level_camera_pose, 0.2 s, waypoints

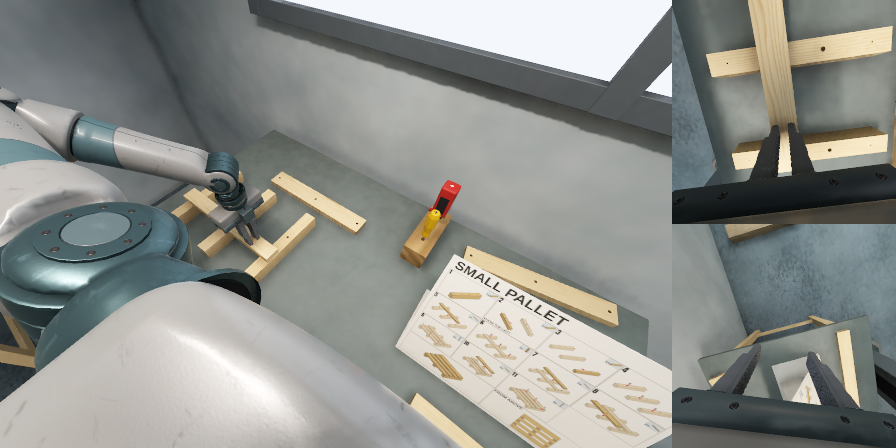R 656 451 -105, 0 100 1, -88 0 -48, 76. L -250 647 423, 0 100 1, 60 0 80, 15. Base. Head 37 54. Camera 729, 0 81 59, 100 0 0
R664613224500600501412500452076 L437662356500600501560500580015 B500500500 E500500

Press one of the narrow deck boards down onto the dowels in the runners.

R664613224500600500412500452076 L437668356500600500560500580015
